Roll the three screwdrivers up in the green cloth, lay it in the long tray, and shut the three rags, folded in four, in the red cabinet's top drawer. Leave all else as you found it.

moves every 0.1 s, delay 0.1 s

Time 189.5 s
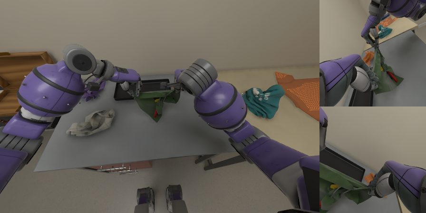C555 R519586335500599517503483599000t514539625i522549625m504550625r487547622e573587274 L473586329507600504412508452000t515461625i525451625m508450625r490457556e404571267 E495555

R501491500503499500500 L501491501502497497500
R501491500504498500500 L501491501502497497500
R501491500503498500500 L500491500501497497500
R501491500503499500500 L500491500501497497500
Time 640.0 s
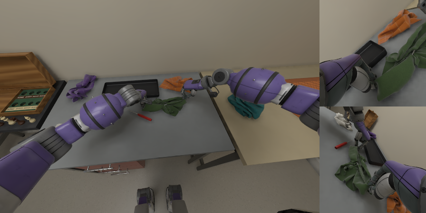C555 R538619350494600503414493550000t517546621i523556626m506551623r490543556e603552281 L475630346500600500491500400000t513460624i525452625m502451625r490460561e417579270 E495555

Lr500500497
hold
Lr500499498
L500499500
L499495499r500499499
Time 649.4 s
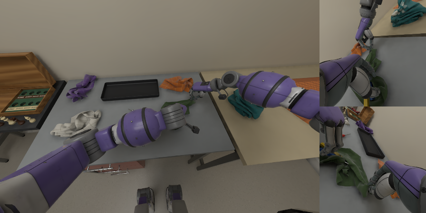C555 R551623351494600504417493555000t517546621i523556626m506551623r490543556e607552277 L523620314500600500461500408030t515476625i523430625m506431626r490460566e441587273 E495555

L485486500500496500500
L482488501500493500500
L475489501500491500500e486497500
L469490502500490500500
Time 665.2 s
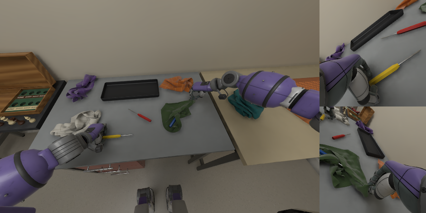C555 R551623351494600504417493555000t517546621i523556626m506551623r490543556e607551277 L429635297500600500508500400016t517475607i517431608m506457572r490460564e383564218 E495555

Lr500500501
hold
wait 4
L500493500t500499500i500501500
L501485500t500496499i500503499m500500499r500500499
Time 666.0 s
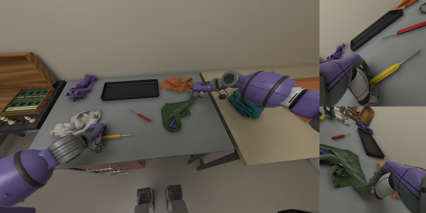C555 R551623351494600504417493555000t517546621i523556626m506551623r490543556e607551277 L429635297500600500508500400016t517475607i517431608m506457574r490460566e383564218 E495555

L502478500t501498500i500502500m500500501r500500501
L503476500500499500500t500498499i500502499m500500499r500500499
L505479501500497500500t501500500i500500501m500500501r500500501
L509485501499495500500t500499499i500502499m500500499r500500499
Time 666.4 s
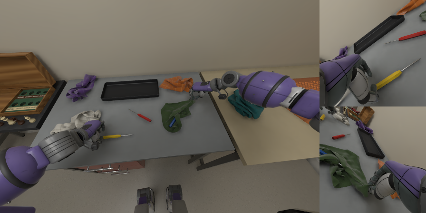C555 R551623351494600504417493555000t517546621i523556626m506551623r490543556e607551277 L430626297500600500509500400012t517472606i517434607m506457574r490460566e381560219 E495555

L518488503500492500500t500501500i500500501m500500501r500500501
L527490505500489500500
L536491507500488500500
L543492509500488500500
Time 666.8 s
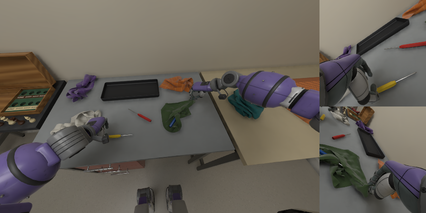C555 R551623351494600504417493555000t517546621i523556626m506551623r490543556e607551277 L438621299500600500522500403012t517473606i517434608m506457574r490460566e386570222 E495555

L549493510500488500500e553550534
L552494511500488500500e558543538
L552494510500488501500e561535538
L549495509499488501500e560525533
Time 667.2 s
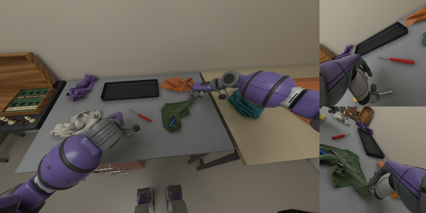C555 R551623351494600504417493555000t517546621i523556626m506551623r490543556e607551277 L459618303501600500539500408012t517473606i517433608m506457575r490460567e407590234 E495555

L545497509500488500500e557518528
L539499509500489500500e560517511
L534500507500490500500e563516497
L532500505500491500500e559511493
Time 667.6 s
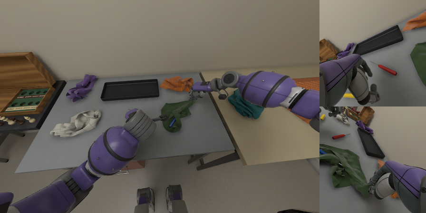C555 R551623351494600504417493555000t517546621i523556626m506551623r490543556e607552277 L477616306500600500554500416012t517473606i517433608m506457575r490460567e433600245 E495555

L529502506500492500500e549505495
L528503506500492500500e543501498
L526503506501492500500e537498500
L527504505501493500500e533497502
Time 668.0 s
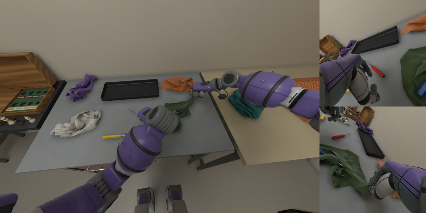C555 R551623351494600504417493555000t517546621i523556626m506551623r490543556e607551277 L490617309500600499565499424012t517473606i517433608m506457575r490460567e455603243 E495555

L526504505500493500500e529495504
L524505506500492500500
L522506506500492500500
L521507505500492500500
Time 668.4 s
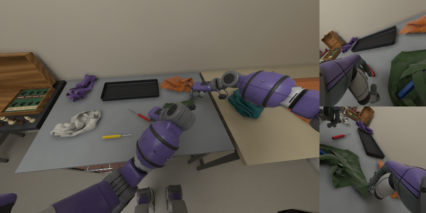C555 R551623351494600504417493555000t517546621i523556626m506551623r490543556e607551277 L500619311500600500573500432012t517473606i517433608m506457575r490460567e468600245 E495555

L520508504501493500500e518493507
L518509504501493500500e514493508
L513508503500494500500e511494507
L509505503500495500500e508495505
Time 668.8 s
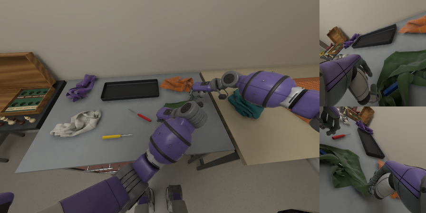C555 R551623351494600504417493555000t517546621i523556626m506551623r490543556e607552277 L508623313500600500580500440012t517473606i517433608m506457575r490460567e476597247 E495555

L505503501
hold
hold
hold
hold
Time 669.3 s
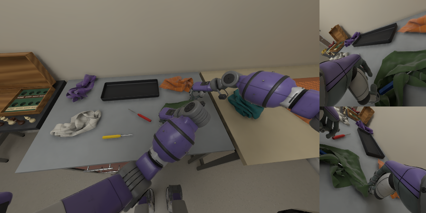C555 R551623351494600504417493555000t517546621i523556626m506551623r490543556e607551277 L510624313500600500582500442012t517473606i517433608m506457575r490460567e478596249 E495555

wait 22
L504502502i500501499
L508503503500499500500t500497499i500504498m500500498r500500498e502497507
L511505504t500498501i500501500m500499500r500500499e502495511
L512506504500499499500t500498500i500502500m500499500e502494512
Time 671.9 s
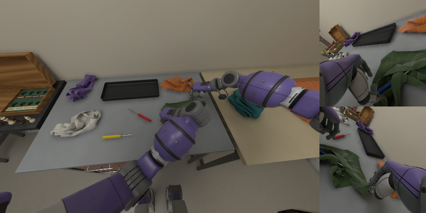C555 R551623351494600504417493555000t517546621i523557626m506551623r490543556e607551277 L512625314500600500582500443011t517472606i517435607m506457574r490460566e479595250 E495555

L512507504500499499500t500500501i500499501m500500501r500500501e503494510
L510507503500499500500e504495508
L506507502500499500500e502497505
L503507501500499500500e499498504
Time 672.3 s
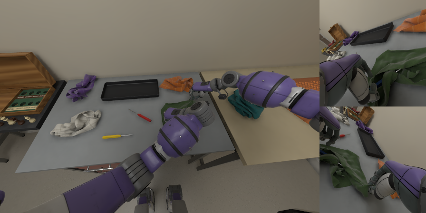C555 R551623351494600504417493555000t517546621i523556626m506551623r490543556e607551277 L516628316500600500583500444010t517471607i518435608m506456574r490460566e480593254 E495555

L501508500e497499504
L501509500e496500504
L500509500e496500504
L500509500e496500503
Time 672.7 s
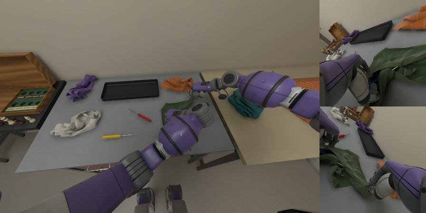C555 R551623351494600504417493555000t517546621i523556626m506551623r490543556e607551277 L517631316500600500584500445010t517471607i518435608m506456574r490460566e480592256 E495555

L500507500e497499503
L500505500e497500504
hold
L500501500
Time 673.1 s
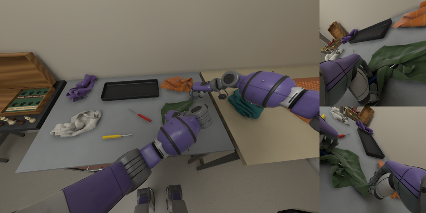C555 R551623351494600504417493555000t517546621i523556626m506551623r490543556e607552277 L517634316500600500583500445010t517471607i518435608m506456574r490460566e478592257 E495555

hold
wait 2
Lt500497500i500503500
Lt500495500i500505500
Li500505500
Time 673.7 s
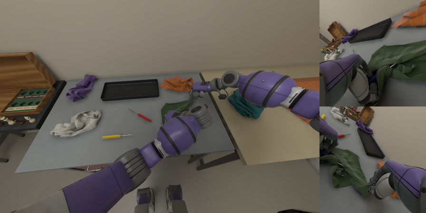C555 R551623351494600504417493555000t517546621i523557626m506551623r490543556e607551277 L517634316500600500583500445008t517470607i518436608m506457574r490460566e478592258 E495555

Li501506500
Lt500502499i500501499
Lt501499498i501504498m500500499r500500499
Lt501496497i501505497m500500497r500500497
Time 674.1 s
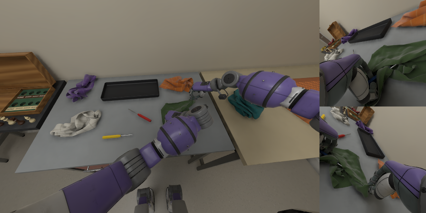C555 R551623351494600504417493555000t517546621i523556626m506551623r490543556e607551277 L517634316500600500583500445005t517468607i518440608m506457574r490460566e478592257 E495555

hold
Lm500500497r500500497
Lt500495498i501505498m500500497r500500497
Li501506498m500500497r500500497
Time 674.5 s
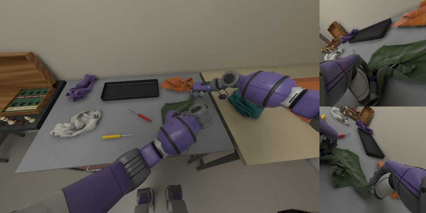C555 R551623351494600504417493555000t517546621i523556626m506551623r490543556e607551277 L518634316500600500583500445003t518467606i518441608m506456571r490460563e478592257 E495555

Lt500494498i501507497m500500497r500500497
hold
Lt500493497i501508496m500500497r500499498
hold
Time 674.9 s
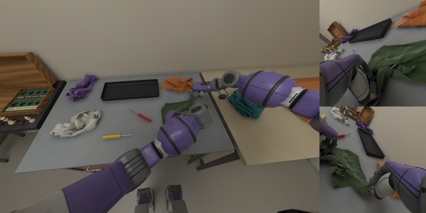C555 R551623351494600504417493555000t517546621i523556626m506551623r490543556e607551277 L517634316500600500583500445003t518467606i518442608m507456567r490460559e478592257 E495555

Lm500500497r500499498
hold
hold
Lt501492496m500499499r500499499
hold
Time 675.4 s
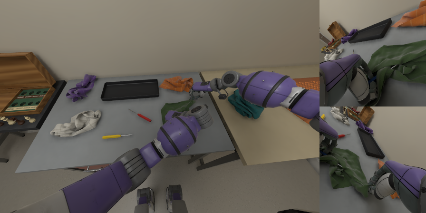C555 R551623351494600504417493555000t517546621i523556626m506551623r490543556e607551277 L517634316500600500583500445002t518467607i518442608m507456564r490458557e478592257 E495555

hold
hold
hold
hold
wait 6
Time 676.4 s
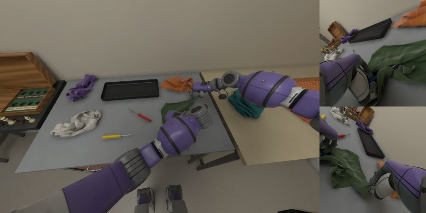C555 R551623351494600504417493555000t517546621i523556626m506551623r490543556e607551277 L517634316500600500583500445003t518467607i518442608m507455563r490458556e478592257 E495555

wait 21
L499497499
L498494498500501500500e494500503
L497493496500502500500e493502500
L495493495500503500500e494505495
